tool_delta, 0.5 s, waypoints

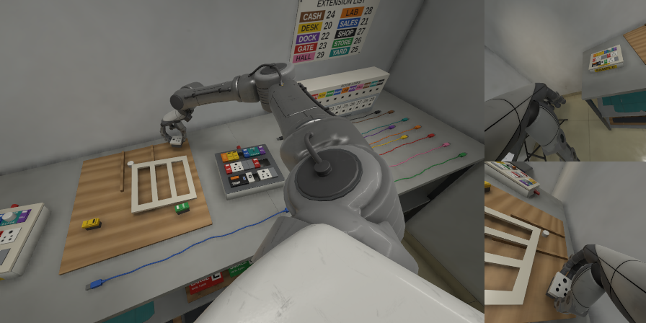R -283 576 689, 0 100 0, -100 0 9, 41, tips 14 21 134, 26 77 135, 7 78 135, -11 45 62. L -620 332 -312, 0 100 0, 79 0 -61, 104, tips 9 10 133, 25 -112 135, 6 -113 135, -11 -113 131. Base. Head -52 46. Camera 641, 0 72 69, 100 0 0

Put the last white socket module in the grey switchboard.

R514436459501500534485t500511498i499494499m500494498r500500499 L500501499500500500500 B500500500 E501500
